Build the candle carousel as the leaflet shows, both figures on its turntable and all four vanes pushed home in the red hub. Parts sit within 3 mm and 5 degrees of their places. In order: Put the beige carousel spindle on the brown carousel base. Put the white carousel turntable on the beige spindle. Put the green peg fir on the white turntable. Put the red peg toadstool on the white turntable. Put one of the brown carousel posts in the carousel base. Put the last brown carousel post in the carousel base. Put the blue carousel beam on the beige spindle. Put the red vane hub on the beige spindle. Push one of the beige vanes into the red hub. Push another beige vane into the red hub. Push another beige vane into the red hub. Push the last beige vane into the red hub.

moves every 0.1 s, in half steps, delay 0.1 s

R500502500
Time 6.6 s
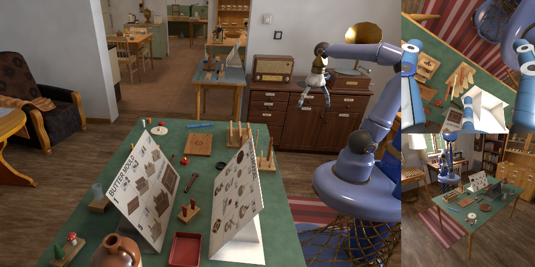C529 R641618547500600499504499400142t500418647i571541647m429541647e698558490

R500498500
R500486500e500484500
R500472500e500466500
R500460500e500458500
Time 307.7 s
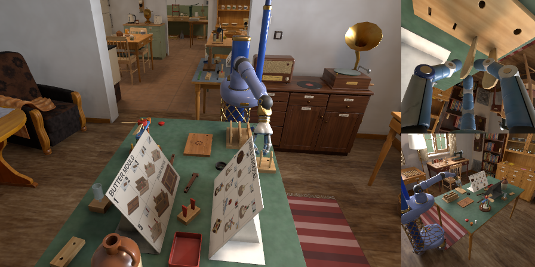C529 R579674515495587451600501490023t500480646i517510647m483510647e563595616

R499502488
hold
hold
hold
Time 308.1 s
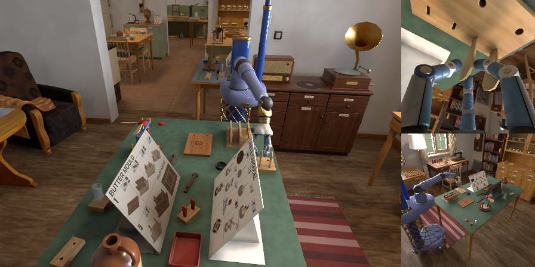C529 R579674514495587451600501490023t500480646i517510647m483510647e563596615

hold
R496502491
R494500490
R496500491
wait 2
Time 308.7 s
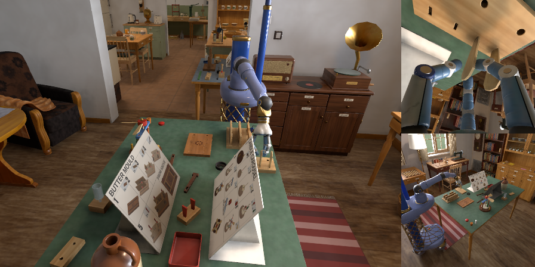C529 R578674514495587451600501490023t500480646i517510647m483510647e563595616

Rt500502500i497498500m502499500
Rt500504500i495497500m504498500
Rt500504500m504498500
Rt500504500i495497500m504498500
Rt500504500i495497500m504498500
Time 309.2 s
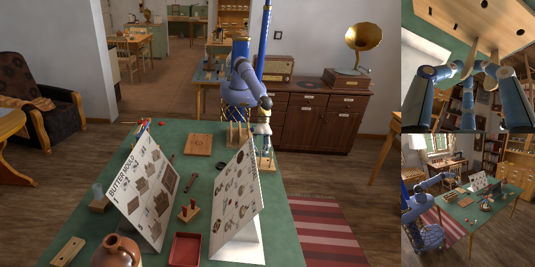C529 R578674514495587451600501490016t500483646i513507647m485508647e563595616

Rt500504500i495497500m504497500
Rt500504500i495497499m505497500
Rt500501500i499499499m505497500
Rt500499500m505497500
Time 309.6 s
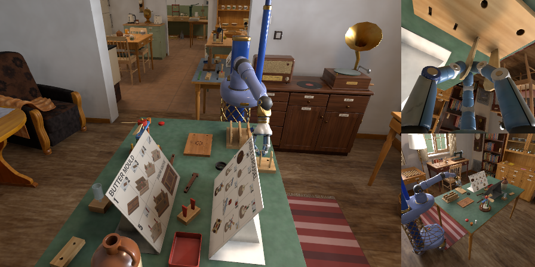C529 R578674514495587451600501490006t500487647i508505647m490506647e563595616

Rm505497500
Rt500506498i493496497m506496496
Rt500512495i487492493m511493492
Rt500515493i483490489m515491488
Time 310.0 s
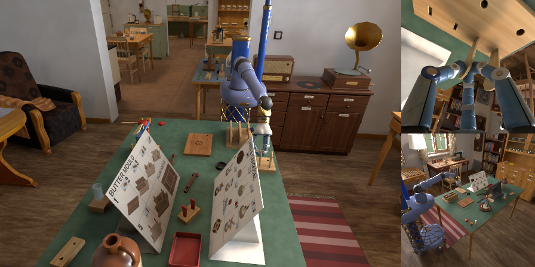C529 R578674514495587451600501490003t500487647i508504646m494504647e563595616

hold
Rt500514493i484490489
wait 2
R498476490
R498444490
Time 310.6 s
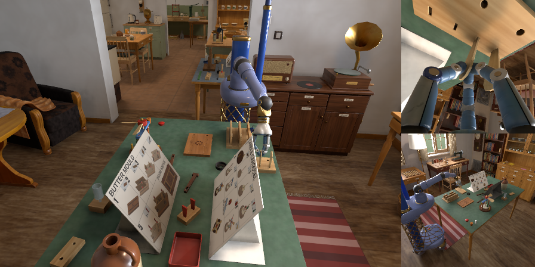C529 R578674514495587451600501490000t500489647i506504646m494504646e563595616

R497414494503498506500
R494398499508494515500
R490416506513488532500
R484446514520484549500
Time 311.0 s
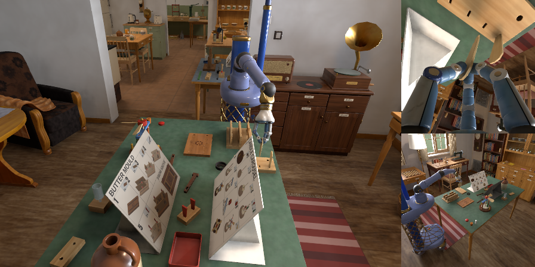C529 R577654516489588453599509494000t500489647i505504646m494504646e564587618

R483470516522484557500
R484486518523482559500
R481496519523482559500
R480502521523482559500e535474511
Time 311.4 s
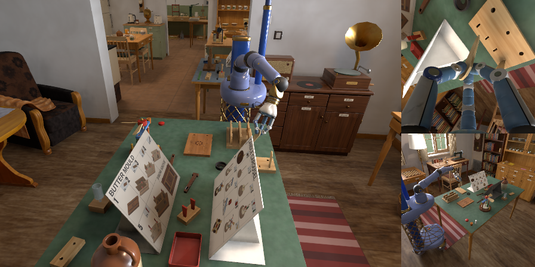C529 R573648522458583463587548511000t500489647i505504646m494504646e575585618

R480506521523484559500
R480506521522482561500
R481508524522482561500
R480510526523484559500
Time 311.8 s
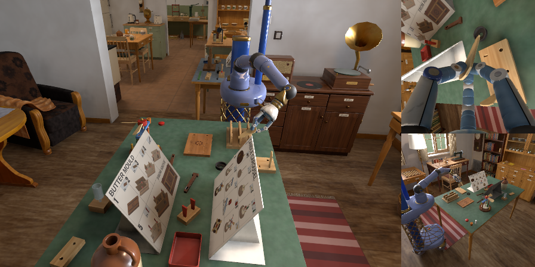C529 R567647528430564468555577532000t500489647i505504646m494504646e583587618

R478510525522484557500
R479510523521484554500
R486508518516488542500
R491506509511492531500
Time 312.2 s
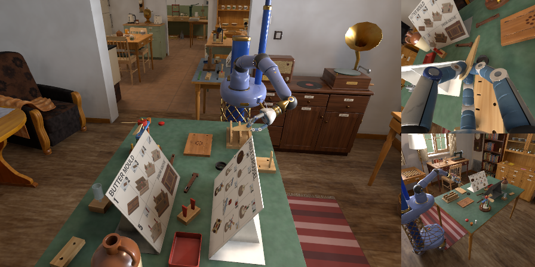C529 R563647535413536466517585549000t500489647i505504646m494504646e590588619

R495506502507496517500
R499506497
hold
hold
hold
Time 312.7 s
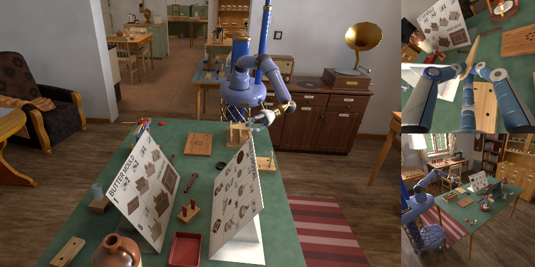C529 R562647536411529465506584553000t500489647i505504646m494504646e592589619

hold
R499504493
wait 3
B500498499
B500492499
R498504495 B501484499
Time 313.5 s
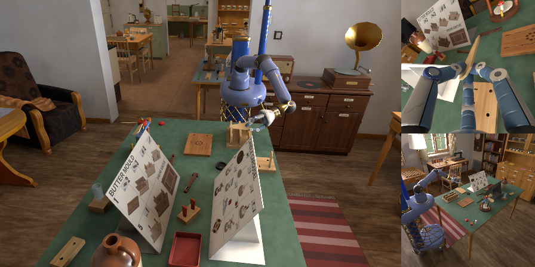C529 R561647536411529465506584553000t500489647i505504646m494504646e592589619

B501475499
B500467499
B500460499
B500453499
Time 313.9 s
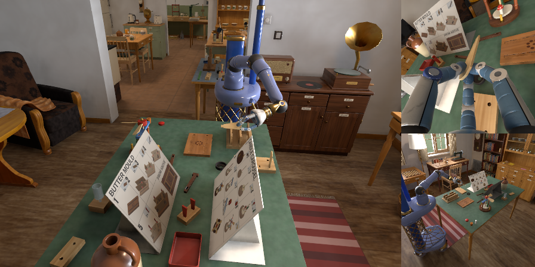C529 R548647537411529465506585553000t500489647i505504646m494504646e581589620

B500448499
B500444499
B500441500
B501438498
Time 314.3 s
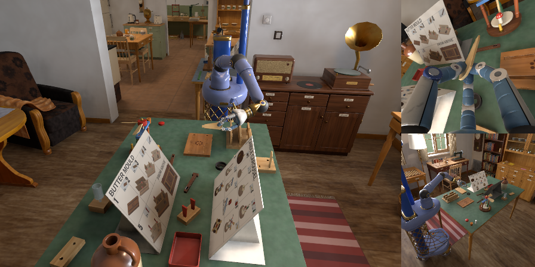C529 R526648539411530465507584553000t500489647i505504646m494504646e559589622

B498440499
B497441499
B499442498
B500446498
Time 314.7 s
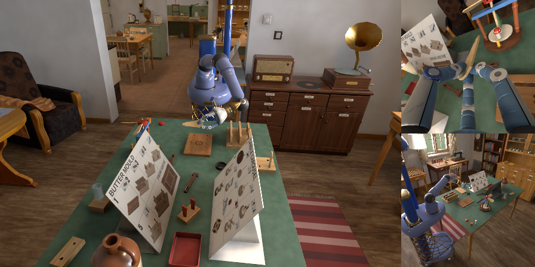C529 R497648542411529466507584553000t500489647i505504646m494504646e534589625

B499451498
B499457499
B500464499
B500472499
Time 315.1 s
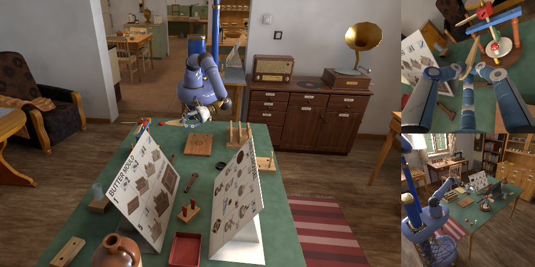C529 R476647544410529466507584553000t500489647i505504646m494504646e512589627

B500480499
B500489500
hold
hold
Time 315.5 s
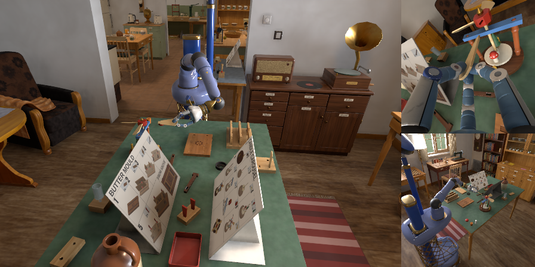C529 R468647545410529466507584553000t500489647i505504646m494504646e502589628

hold
hold
hold
hold
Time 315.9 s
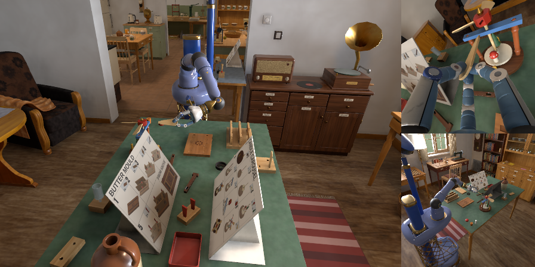C529 R468647545410529466507584553000t500489647i505504646m494504646e502589628

R493502496498496508500
R479500496495494513500
R465508498
R456516497
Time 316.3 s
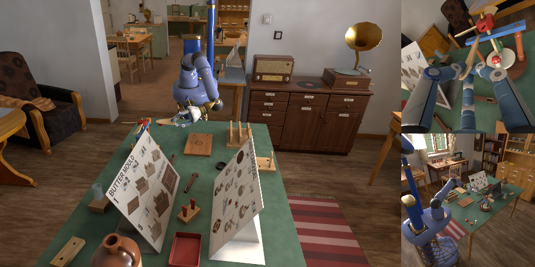C529 R466647545410524463502586552000t500489647i505504646m494504646e502588628

R458516498499500502500
R465514498
R481508497
hold
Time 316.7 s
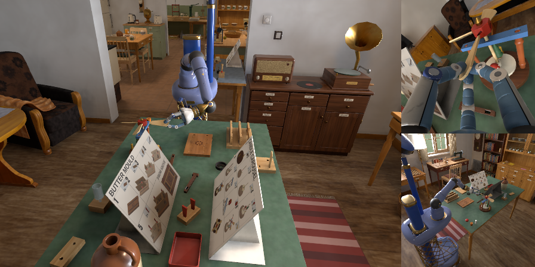C529 R456649546410522463500586551000t500489647i505504646m494504646e498587628

R503504495
hold
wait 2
R505502496
R506502497
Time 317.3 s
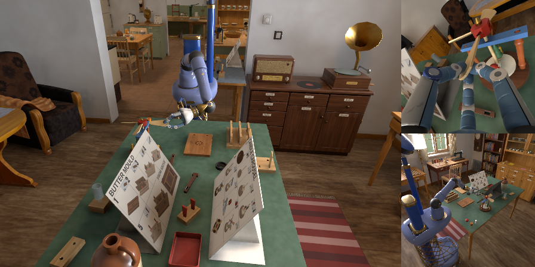C529 R456649546410522463500586551000t500489647i505504646m494504646e498587628

hold
hold
hold
R497506492499502502500
R492508489
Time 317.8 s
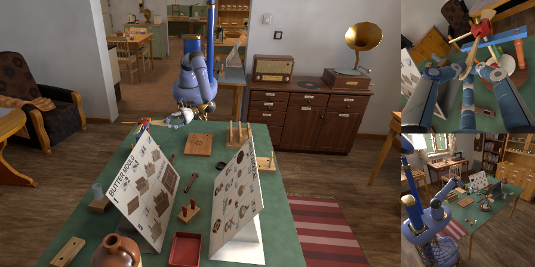C529 R456649546410522463500586551000t500489647i505504646m494504646e498586628

R490508493499502502500
R491504495
R496504495
hold
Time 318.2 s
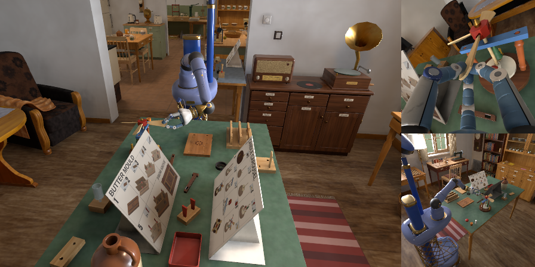C529 R454650546409521464500587550000t500489647i505504646m494504646e498588627

hold
hold
R501504494
R498504495497498501500
R497502496
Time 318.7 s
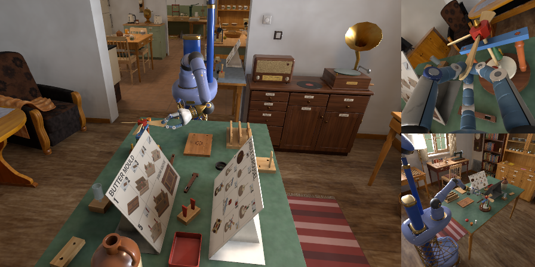C529 R453650546409521464500587550000t500489647i505504646m494504646e497588627

R497502496
R498504495
R499506493
R500504496
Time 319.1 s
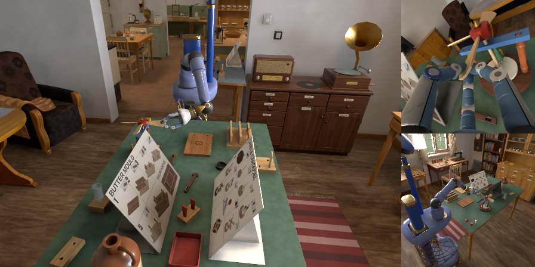C529 R452650546409520463500587549000t500489647i505504646m494504646e497587627

R501502498
R500502496
hold
R501504494
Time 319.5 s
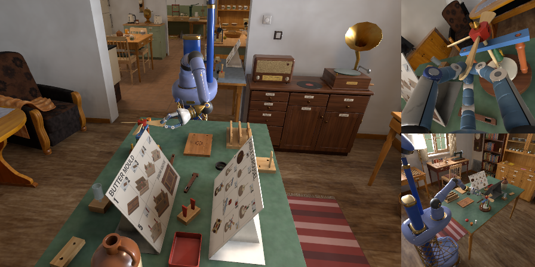C529 R452650546409520463500587549000t500489647i505504646m494504646e497587627

R500506496
R497504496
R496502495
R491502495
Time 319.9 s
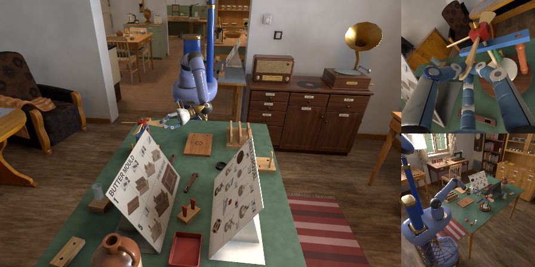C529 R451650546409520463500587549000t500489647i505504646m494504646e497587627

R488504496
R495508497503500504500
R502512496503498508500
R504512497502496510500
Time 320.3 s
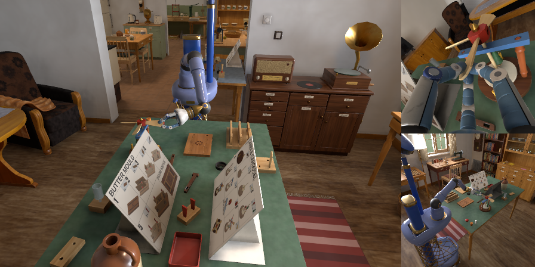C529 R449650546409519463498587550000t500489647i505504646m494504646e496587627

R502512496500496509500
R502510496499498506500
hold
hold
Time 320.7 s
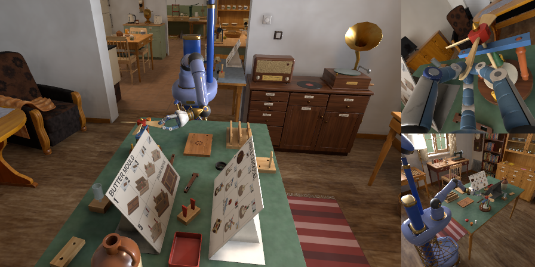C529 R449652547409514461492587550000t500489647i505504646m494504646e497589627

hold
Rt500507497i492495495m508495495
R505504496t500500499i499500500m501500500
Rt500499500i501500500m499500500
R505506496t500499500i501501500m499501500
R505506496t500499499i502501499m499501499
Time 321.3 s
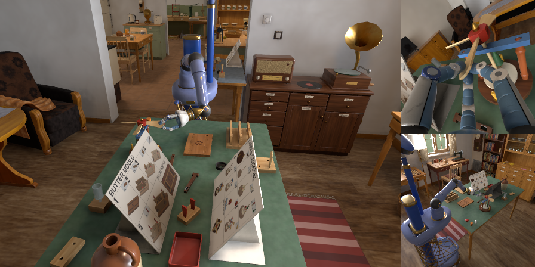C529 R449652547409514461492587549004t500487647i507505646m493505647e498589627

R505506496t500498499i502501499m498501499
R505506496t500492500i509504500m491505500
Rt500491500i510505501m490505500
Rt500494500
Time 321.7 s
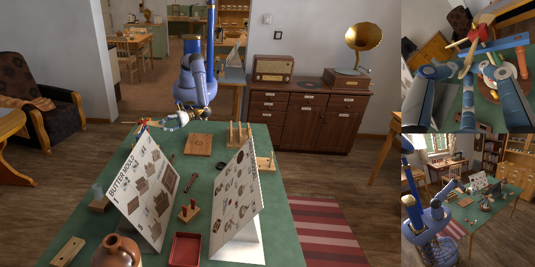C529 R450652547409514461492587549011t500483646i510506646m490506646e498590627

Rt500499500
R505504496t500501500
R523504494
R539504494501500498500
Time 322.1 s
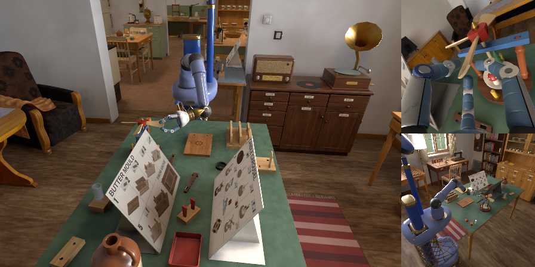C529 R450652547409514461492587549026t500478646i518510647m482510646e498590627

R542500497498504487500e490470506
R534494504492508473500
R520486513486512459500
R509484518482514448500
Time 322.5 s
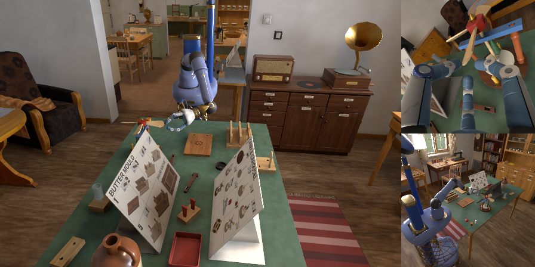C529 R458651548410525464507589545026t500479646i518511647m482510646e499587628

R501482521481516445500
R495484522482516443500
R483492523482516443500
R470498523482516443500
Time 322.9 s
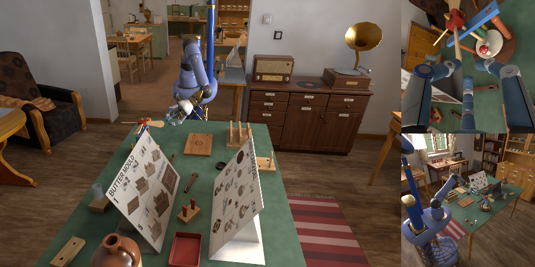C529 R458648554423555467547583529026t500479646i518510647m482510646e489570633

R454506519483516442500
R447510511482514443500
R465508480487510460500
R488504446492506476500
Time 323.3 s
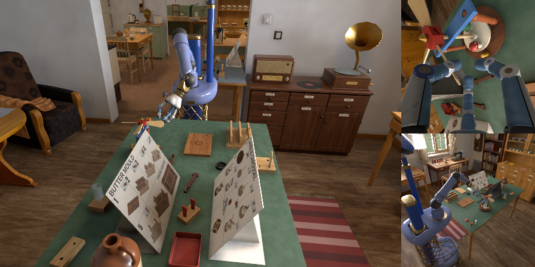C529 R448649558447577465579560512026t500479646i518510647m482510646e474558642

R499506429494504481500
R496502430494504481500
R490500434493506478500
R486504436491506477500
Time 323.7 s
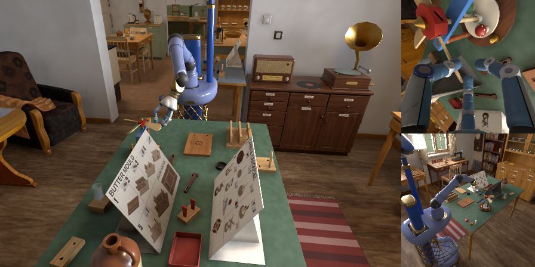C529 R448650544458583464588547506026t500479646i518510647m482510646e468564638

R480504442491504479500
R476502451492504480500
R476502460493504483500
R476504465492504485500
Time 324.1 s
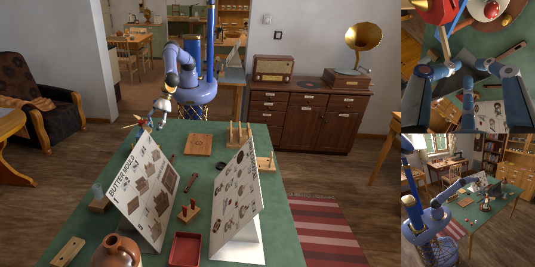C529 R444650533470587461594533500026t500479646i518510647m482510646e462574633

R477504470493504487500
R475504474495502488500
R479504475495502488500
R481502476497502489500
